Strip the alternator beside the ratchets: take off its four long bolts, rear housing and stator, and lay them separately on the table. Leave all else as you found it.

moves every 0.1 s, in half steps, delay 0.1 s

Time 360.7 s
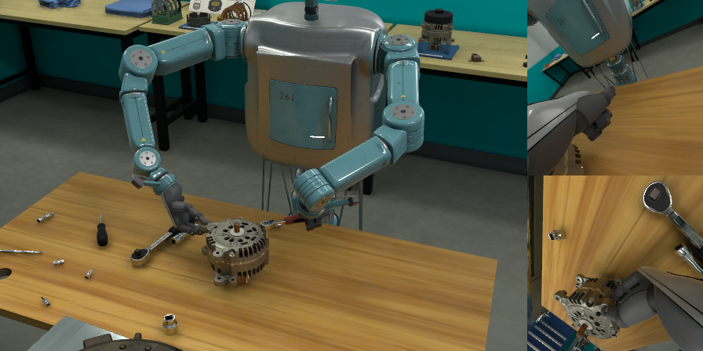C529 R465704564583500445499600500002t522536624i521556625m504549622e417633647 L531710558515599498529493405000t554400578i524457556m505460553e583645572

L429506584501394498500
L419508569500398500500
L416508550502406501500e503496499
L417508533502414501500
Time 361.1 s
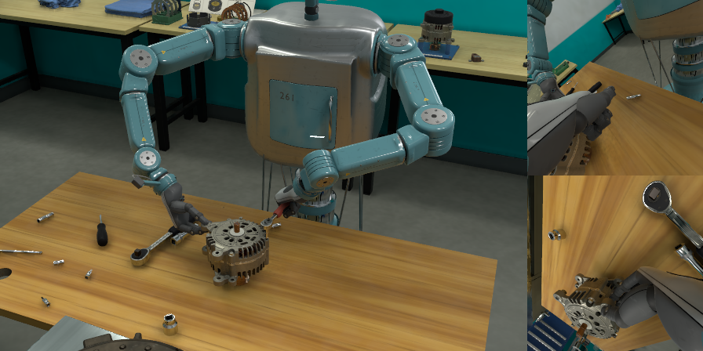C529 R465704564583500445499600500002t522536624i521556625m504549622e417633647 L517710576513599507586493449000t554400578i524456556m505460553e598647573

L422510518500424500500
L448508507500452500500
L504508500501504498500
L556506492502550496500
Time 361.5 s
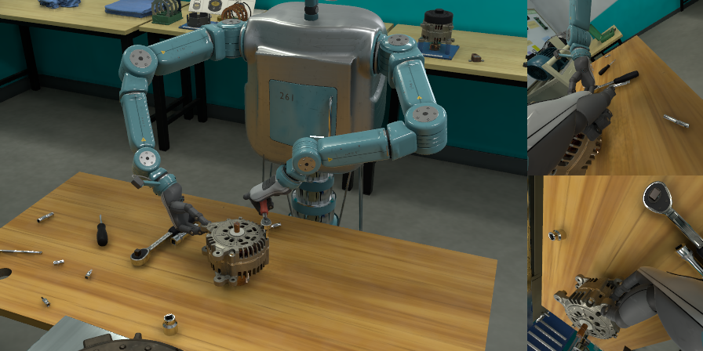C529 R465704564583500445499600500002t522536624i521556625m504549622e417633647 L502710580506599512600494499000t554400578i524456556m505460553e593646572

L581506481502576496500
L585506468503586497500
L587506449503596497500
L584504430503604497500
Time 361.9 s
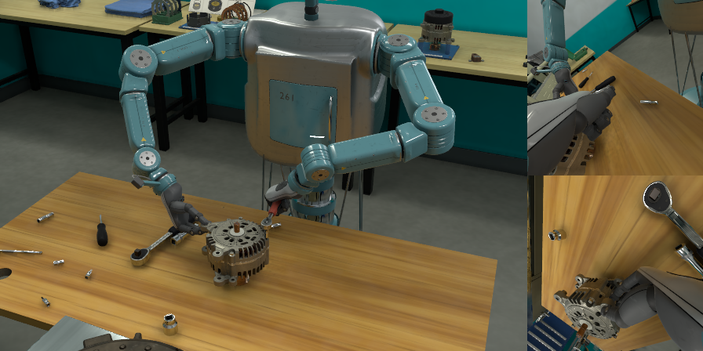C529 R465704564583500445499600500002t522536624i521556625m504549622e417633647 L515710577511599508590493456000t554400578i524456556m505460553e598646573

L573502416504606495500e425492495
L553504407504604495500e392482497
Rt503529486m500499499 L533502412504592495500e375482505
L517502424502576496500e373490515
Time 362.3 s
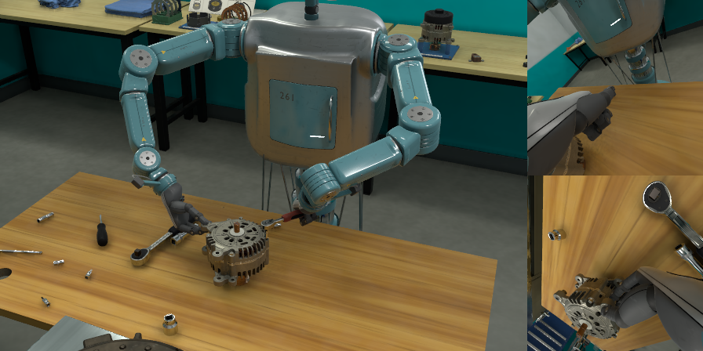C529 R465704564583500445499600500002t522536624i521556625m504549622e417632647 L530711560515599499537494407000t554400578i524456556m505460553e586645572

L506500452502548496500e409496518
hold
hold
hold
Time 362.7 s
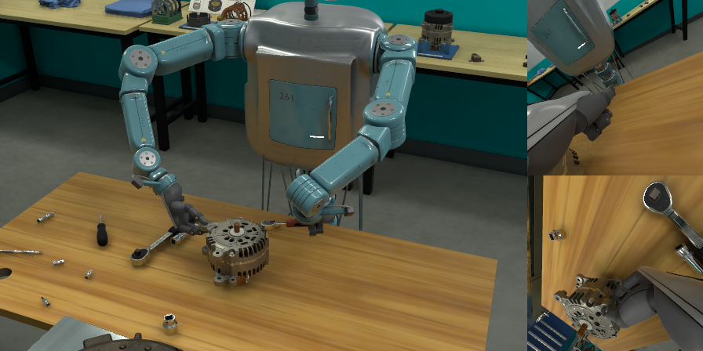C529 R465704564583500445499600500002t522536624i521556625m504549621e417633647 L532711550514599495502495400000t554400578i524456556m505460553e570644574

L498500530500474496500
Rm500500501 L492502558499446497500
L476504582500422500500e607508487
L458502593501406498500e598506496
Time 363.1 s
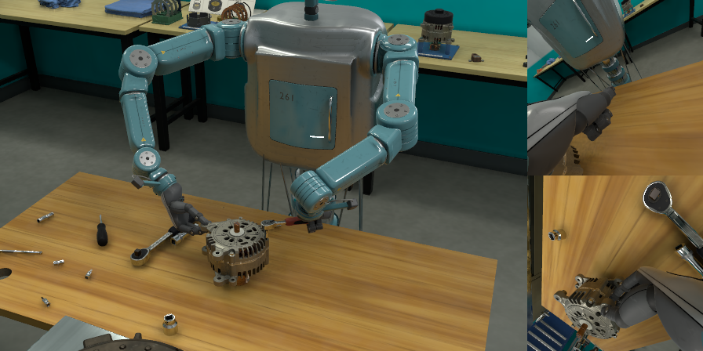C529 R465704564583500445499600500002t522536624i521556625m504549621e417633647 L532710555515599496521493402000t554400578i524456556m505460553e580644572

L438502593503396499500e578506502
L425504578502396501500e549500502
L418504560502404501500
L418504542503412499500
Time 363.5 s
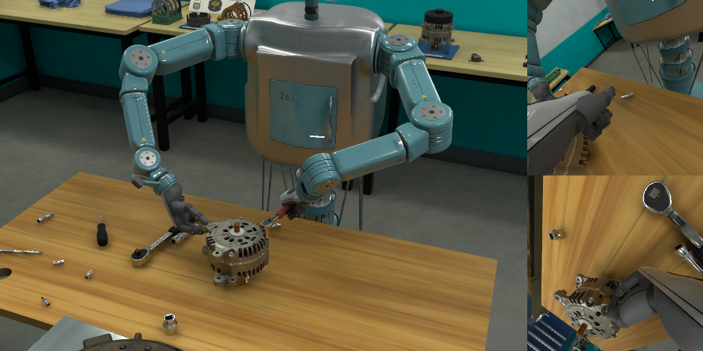C529 R465704564583500445499600500002t522536624i521556625m504549622e417633647 L520711574513599506580493440000t554400578i524456556m505460553e597644572

L420504526502420501500
L424506512500428500500
L463506503500466500500
L521504498501520498500
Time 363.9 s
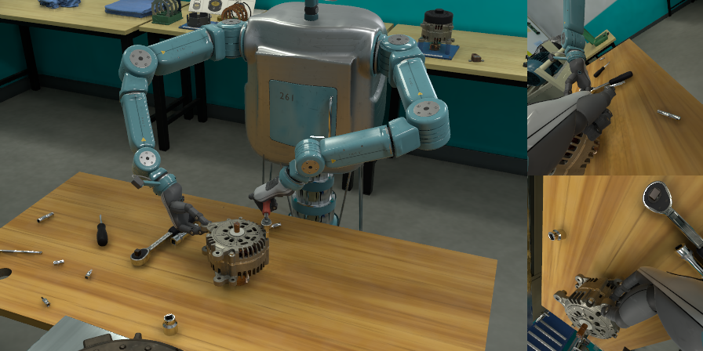C529 R465704564583500445499600500002t522536624i521556625m504549622e417633647 L503711580507599512600494496000t554400578i524456556m505460553e593642571

L564506489501560498500
L581504477503580499500e531528509
L588502461503590497500
L586502445503598497500
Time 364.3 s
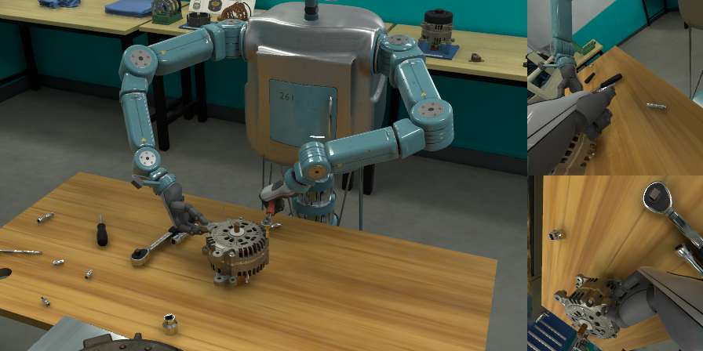C529 R465704564583500445499600500002t522536624i521556625m504549622e417633647 L512711578510599509594493466000t554400578i524456556m505460553e597644572

L579502426503604497500
L566500411504606495500
L547500405504602495500
L528500414504588495500
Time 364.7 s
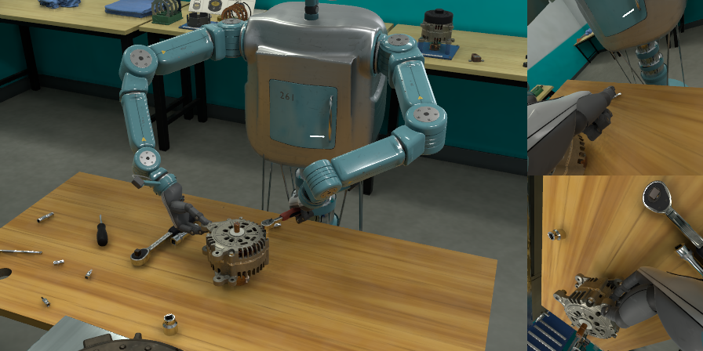C529 R465704564583500445499600500002t522536624i521556625m504549622e417632647 L529711564515599500549493413000t554400578i524456556m505460553e591646572

Ri499480491m500500499 L511500441504560495500
L499502497502506496500e480494500
L489502548499456497500
Ri502478490 L474502583501420498500
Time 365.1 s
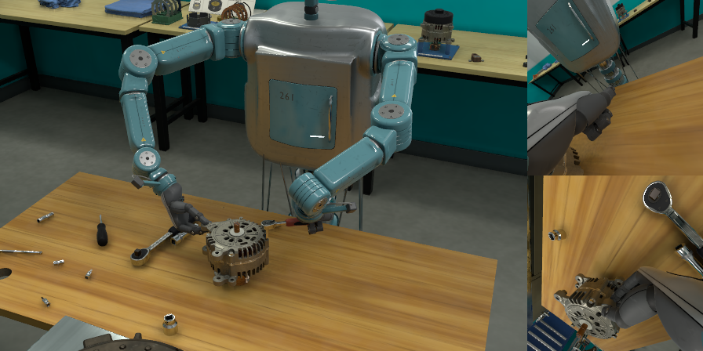C529 R465704564583500445499600499002t520536624i517557625m504549622e417632647 L532711553514599496513494401000t554400578i524456556m505460553e576644573

Ri504476489 L456500592502404496500
L436504589501396498500e572504502
Rt501528487i499478490 L423502575503398499500
L416504554502404501500
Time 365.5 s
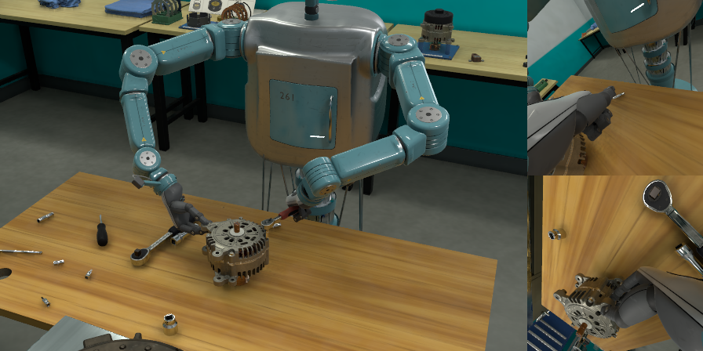C529 R465704564583500445500600499002t522537623i520558626m504549621e417633647 L524711571515599503570492429000t554400578i524456556m505460553e596646572

L416504537502412501500
L422504522502422501500
L432506511502434501500e460490495
L475504502502476501500e482490496
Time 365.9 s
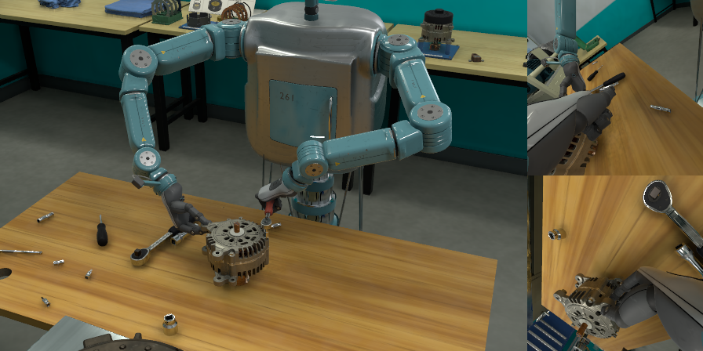C529 R465704564583500445500600500002t522537623i520558626m504549621e417633647 L506711580509599511599493485000t554400578i524456556m505460553e595644572

L530504496503528499500e513498499
L568504485501564498500e531512505
L582504473501580498500e528530510
L587502458503590497500
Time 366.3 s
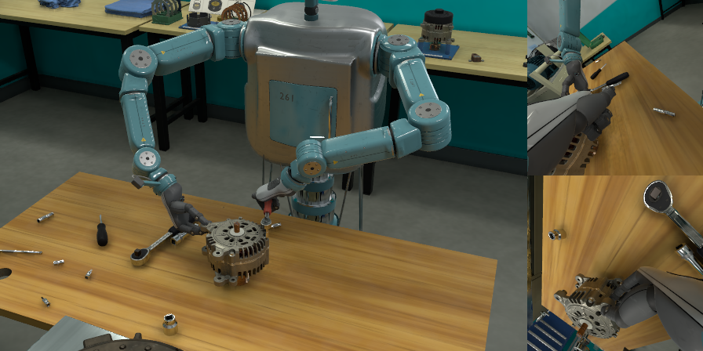C529 R465704564583500445500600500002t522537623i520558626m504549621e417633647 L509711580509599511597493478000t554400578i524456556m505460553e596644572

L586502440506600496500
L579504422505606498500
L563504408505608498500
L543502405504600495500e382482499
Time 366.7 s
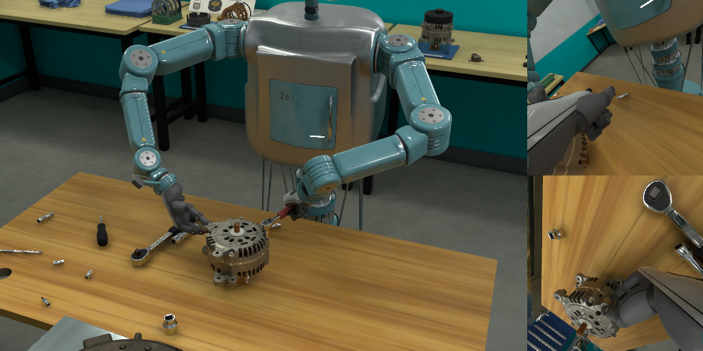C529 R465704564583500445500600500002t522537623i520558626m504549621e417633647 L526710568514599503561493421000t554400578i524457556m505460553e594647573

L524502417504584495500e371480510
L510502449502548496500
L499504508502494496500
L487504558500446496500
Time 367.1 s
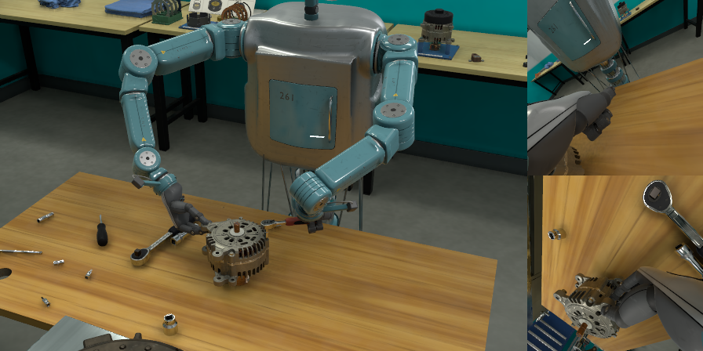C529 R465704564583500445500600500002t522537623i520558626m504549621e417633647 L532710552514599496509494401000t554400578i524457556m505460553e574644573

L470506585501416498500
L453504591501402498500
L434506584501396498500
Rt500528487i499477490m500500501 L422506572503398499500e536504503
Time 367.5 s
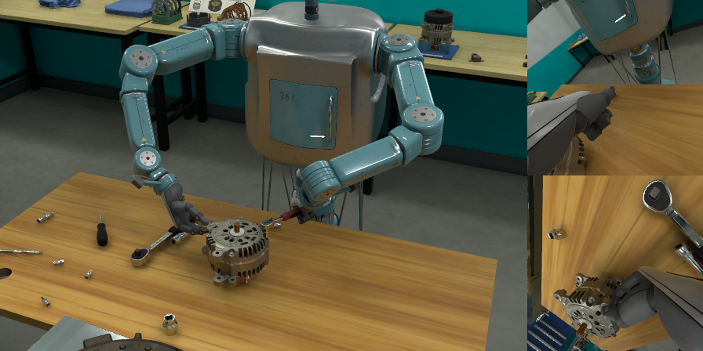C529 R465704564583500445500600500002t522537623i520558626m504549621e417633647 L527710567515599501558493419000t554400578i524457556m505460553e593646573

L415508552502404501500
L416508535502412501500
L421508519502422501500
L439508508502442501500
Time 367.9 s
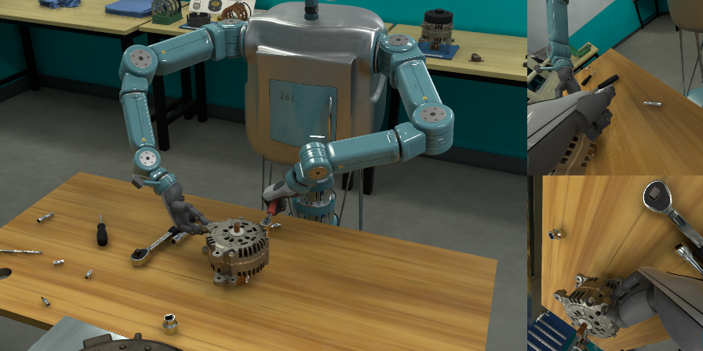C529 R465704564583500445500600500002t522537623i521558626m504549622e417633647 L509710579510599510597493476000t554400578i524457556m505460553e597646573

L493508501501492498500
L544508494501540498500
L575504483503570497500
L586506469503584497500
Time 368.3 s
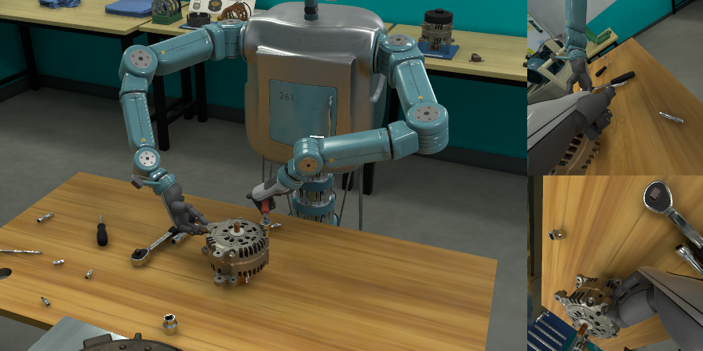C529 R465704564583500445500600500002t522537624i521558626m504549622e417633647 L506710580508599511599494487000t554400578i524457556m505460553e595645572

L588506452503594497500
L585506433503602497500e467500496
L574506417503606497500e433492494
L560504406504606495500e400492499
